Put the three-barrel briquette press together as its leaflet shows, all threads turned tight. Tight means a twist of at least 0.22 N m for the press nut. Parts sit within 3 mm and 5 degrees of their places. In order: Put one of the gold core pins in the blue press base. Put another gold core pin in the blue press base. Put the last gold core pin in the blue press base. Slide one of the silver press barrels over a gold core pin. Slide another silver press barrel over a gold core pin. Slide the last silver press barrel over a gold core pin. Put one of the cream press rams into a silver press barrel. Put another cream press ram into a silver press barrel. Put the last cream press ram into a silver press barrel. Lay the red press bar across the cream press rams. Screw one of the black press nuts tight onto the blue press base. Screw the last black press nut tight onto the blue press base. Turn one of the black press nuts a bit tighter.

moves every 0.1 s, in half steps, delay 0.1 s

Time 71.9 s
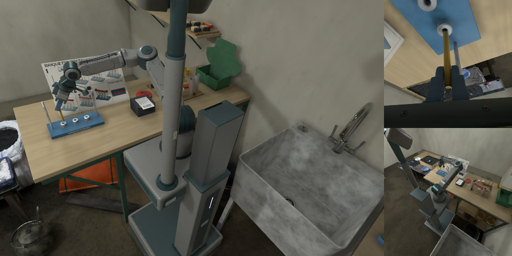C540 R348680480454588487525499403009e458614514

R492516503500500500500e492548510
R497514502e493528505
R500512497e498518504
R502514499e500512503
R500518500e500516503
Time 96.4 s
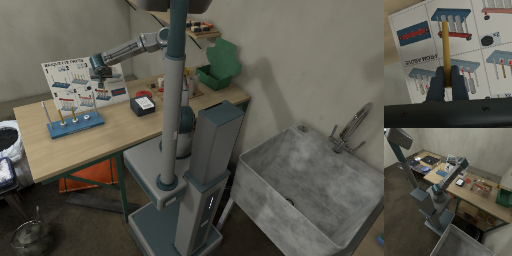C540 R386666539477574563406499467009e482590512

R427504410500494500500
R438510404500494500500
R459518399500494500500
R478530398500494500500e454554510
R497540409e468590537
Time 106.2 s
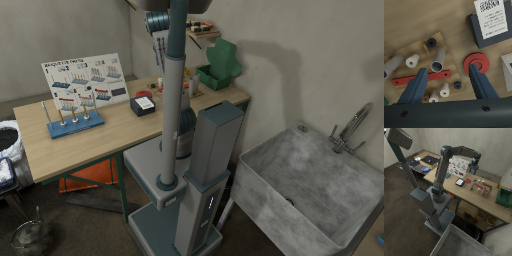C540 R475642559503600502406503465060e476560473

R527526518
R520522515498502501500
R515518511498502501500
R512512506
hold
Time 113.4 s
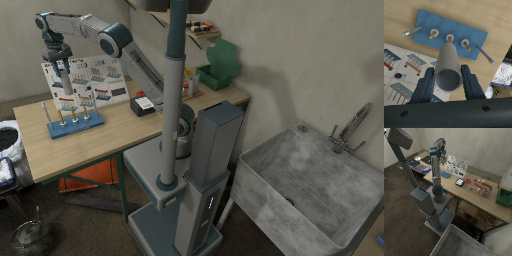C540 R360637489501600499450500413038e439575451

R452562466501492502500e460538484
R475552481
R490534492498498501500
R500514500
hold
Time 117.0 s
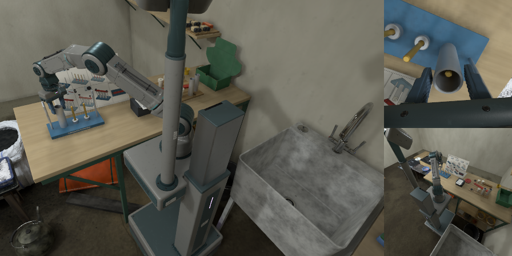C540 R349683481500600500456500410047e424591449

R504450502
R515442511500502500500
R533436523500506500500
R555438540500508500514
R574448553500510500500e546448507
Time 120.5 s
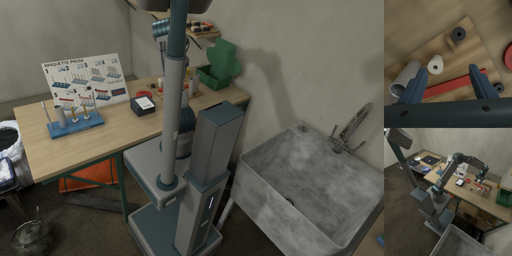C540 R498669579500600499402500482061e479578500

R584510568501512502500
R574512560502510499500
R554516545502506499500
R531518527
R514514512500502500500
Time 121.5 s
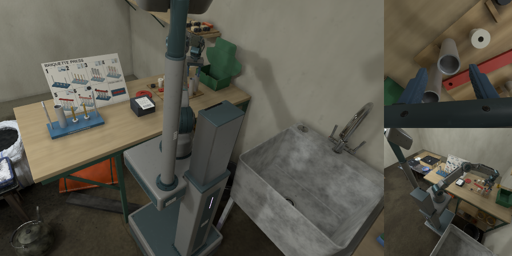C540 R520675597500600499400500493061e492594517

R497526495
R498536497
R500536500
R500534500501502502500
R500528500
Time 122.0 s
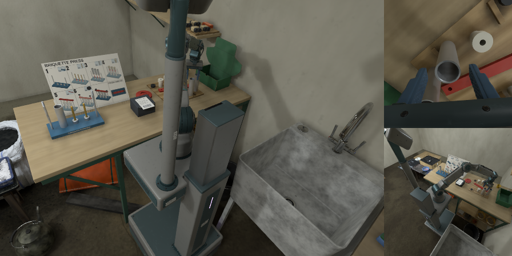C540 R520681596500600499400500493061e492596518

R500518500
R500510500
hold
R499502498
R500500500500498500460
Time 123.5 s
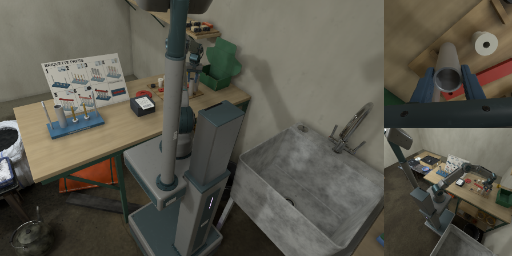C540 R520686597500600500400500493038e492597518

R500486500
R499466498
R495434493500496500500
R487412482500492500500
R473406465502490499500
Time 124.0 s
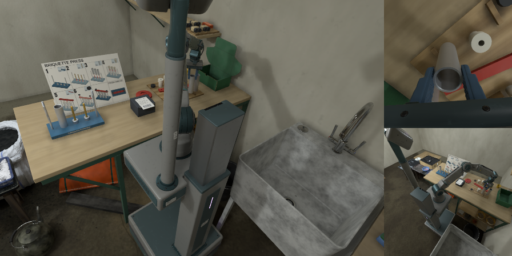C540 R519677596499600500400499492038e492594517

R456412448500490500500e466428441
R440426435500490500500
R431438429500488500500
R424448426500486500500
R418454425500486500500
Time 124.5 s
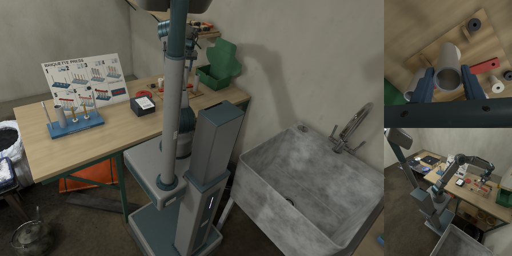C540 R506658581500600501402500482038e484576501

R412458427500486500500
R412460430498484501500
R410462431498484501500
R408464435500484500500
R405464434500484500500
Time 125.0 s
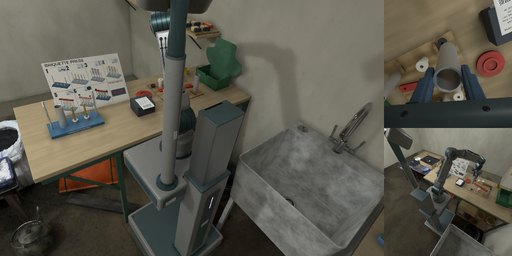C540 R483648562499600500405500469038e479563480

R406464436498482501500
R406466436498482501500e493480444
R403468438500482500500
R400470438500482500500
R403470441500482500500
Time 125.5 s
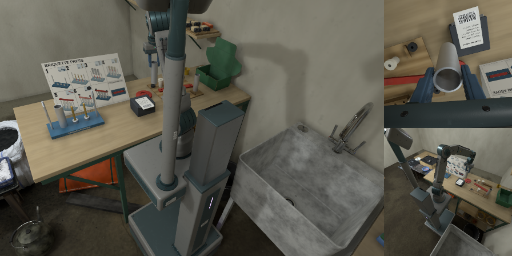C540 R459640546500600501411500454038e478556465

R404472443498482501500
R403474441500482500500
R400478441500482500500
R398478442500482500500
R398482442498482501500
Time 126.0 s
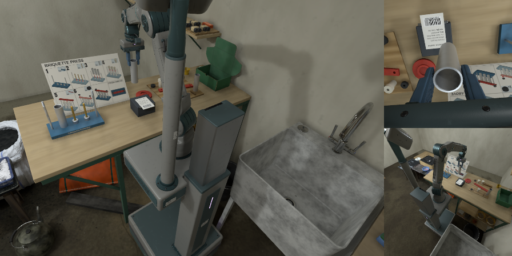C540 R433633531500600500420500440038e476554457

R398484442498482501500
R398486442500484500500
R399490443500484500500
R398496445501484502500
R397500443501484502500
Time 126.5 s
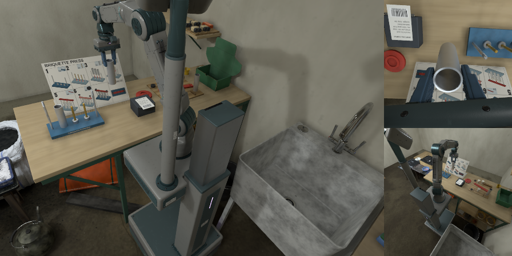C540 R407630516500600500430500429038e469556454

R397504443500484500500e444524490
R399510443498484501500e438530492
R401518445498486501500
R403526446500486500500
R404538447500488500500
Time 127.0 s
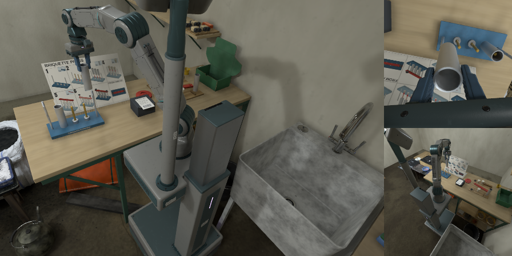C540 R381633501500600500440500420038e454563452

R410550448501488502500
R428558460501490502500
R449560470500492500500
R472552485498494501500
R490536492
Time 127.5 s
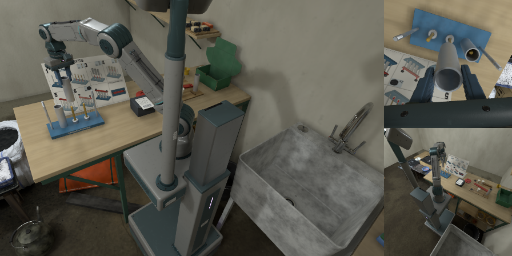C540 R361649490500600500448500414038e439575451

R502514499
R503502500
hold
hold
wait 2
R503512500
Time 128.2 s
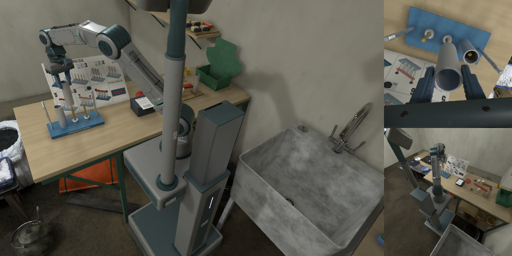C540 R361651490499600500449499414038e438575451

R503530500
R504554499
R503568500
R503572500
R500568500
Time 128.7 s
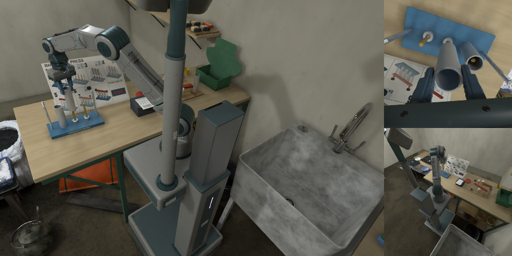C540 R362662490499600500449499414038e437577452

R502556499
R500540500
R503524500
R503516500
R500512500
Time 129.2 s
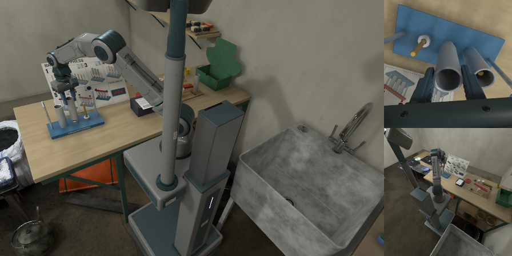C540 R362675490499600500449499414038e433581453

R500512500
R500512500
R500512500
R500514500
R502518499
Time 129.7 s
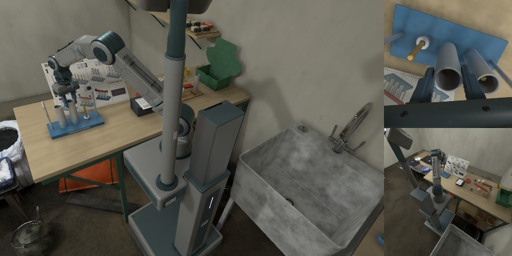C540 R361679490499600500449499414038e432582453

R502516499
R502510499
hold
hold
R500502500500500500510
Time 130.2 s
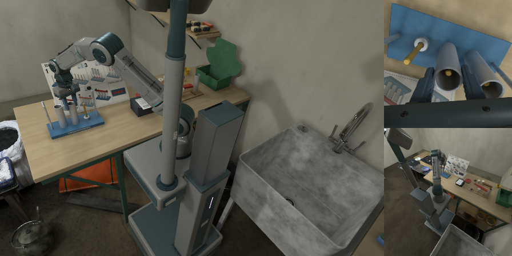C540 R362682490499600500449499414038e431583453

R500502500500500500508
hold
hold
R501492502
R501478502
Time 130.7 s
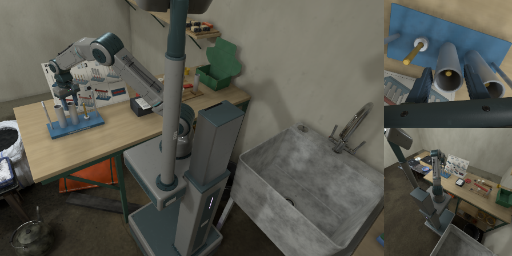C540 R361683490499600500449499414046e431583453

R501460502
R503446500e512482489
R514436512500504500500
R530428533500508500500
R552432557500510500514
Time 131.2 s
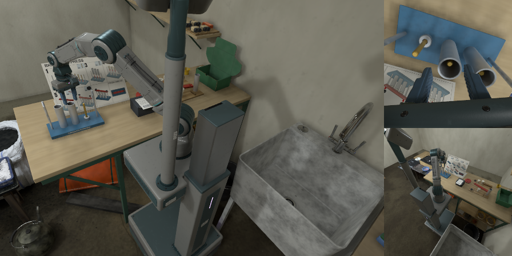C540 R362672491499600500448499415046e434579452

R567444571501510502500
R576462574501512502500
R583474574500514500500
R587482576502514499500
R589488575503514500500
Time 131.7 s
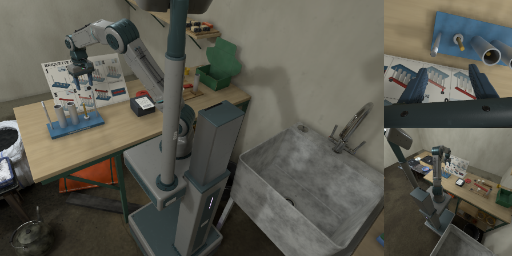C540 R379659508498600500439499421060e446570457

R591494571501516502500
R593496569501516502500
R594500571500516500500
R594502568502516499500e527490518
R595504566503518500500e524492517
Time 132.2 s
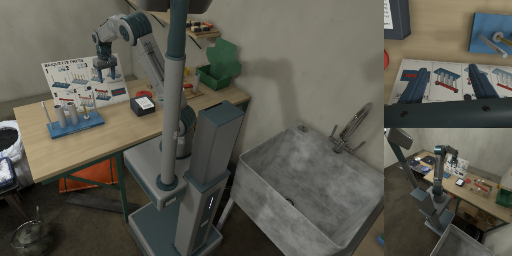C540 R403658526497600502429499429060e456565463

R594504564503518500500
R596508564501518502500
R596510564501518502500
R598510563503518500500
R598508560503518500500
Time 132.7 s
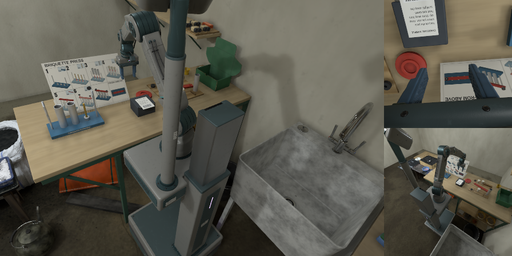C540 R428660543496600504419499442060e463563469

R598510560503518500500
R600512562503518500500
R597512562503518500500
R598512560501518502500
R598512560501518502500e515518543
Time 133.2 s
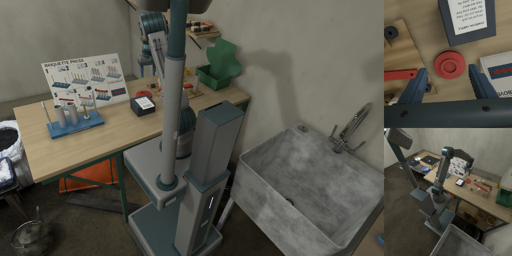C540 R453662559497600506410500456060e470565478

R598512560502518499500e515522546
R596510560502518499500e520524547
R597510562503518500500
R600512562503518500500
R598512563503516500500
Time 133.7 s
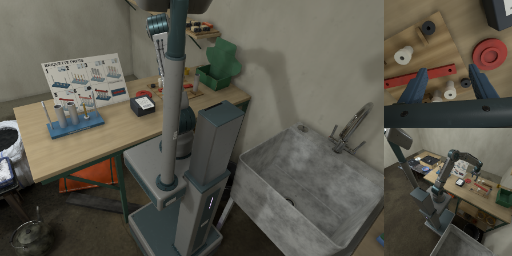C540 R478665575497600508404499471060e475571490

R596510564503516500500
R595510566503516500500
R595510566503514500500
R593512567503514500500
R593510569502514499500
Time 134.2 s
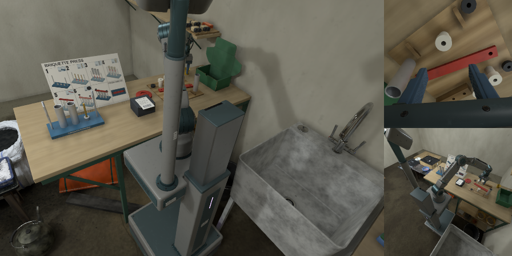C540 R503668592498599510401499485060e485581505

R589510572502512499500
R581512570503510500500
R572514564503510500500
R553516551502508499500
R529518531502504499500
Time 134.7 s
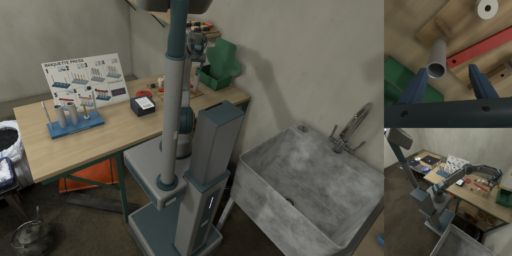C540 R525671610499599511400499495060e500599520

R511516512
hold
R500502500
hold
hold
R498510501
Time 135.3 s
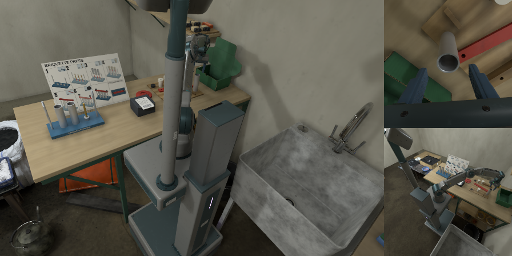C540 R529674614500599512400500497060e504606523

R500520503
R500530503
R500532500
R499530498
R500528500
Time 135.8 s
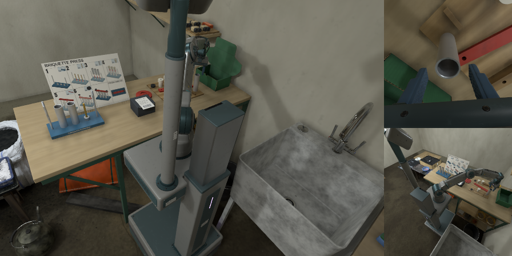C540 R529680614500599512400500497060e504608524

R500524500e494508502
R502518499e492508503
R500510500
R500508500
hold
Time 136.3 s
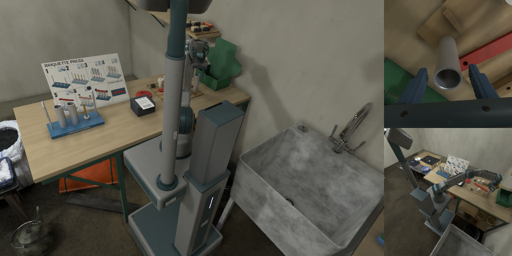C540 R529685614499599512400500497060e503610525

hold
R500498500501500502460
R500498500501500502460
R500500500500500500460
R500500500500500500490
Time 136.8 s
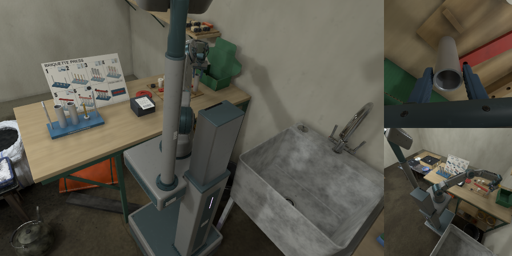C540 R529685614499599512400499497038e503610525

R500500500500500500490
R500500500500500500490
hold
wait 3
R500486500
R496468498
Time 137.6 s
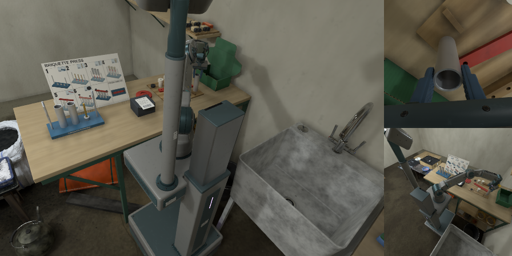C540 R529685614499599512400499497038e503610525

R479446490502496499500
R453432479500492500500
R430432466500490500500
R417440455500488500500
R412448447500486500500
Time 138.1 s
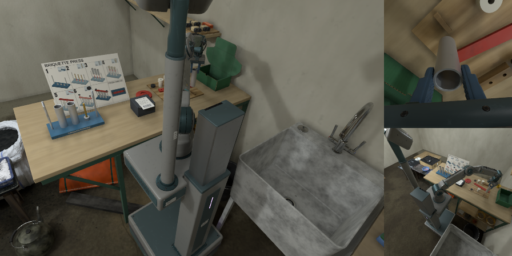C540 R521673611499599512400500493038e497599520

R409452444500484500500
R412458440500482500500
R412460437498482501500
R414462433498482501500e456444438
R413464432500482500500e460448435
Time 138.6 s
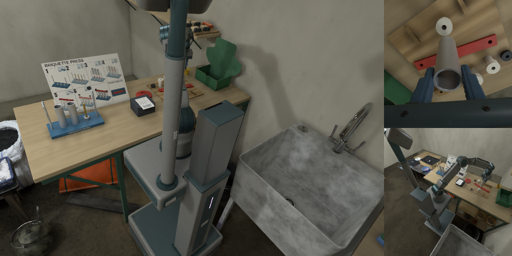C540 R498662596497599512402500478038e485580505

R415466430500480500500
R416464429500480500500
R420464427498480501500
R418466425498478501500
R420468424500478500500
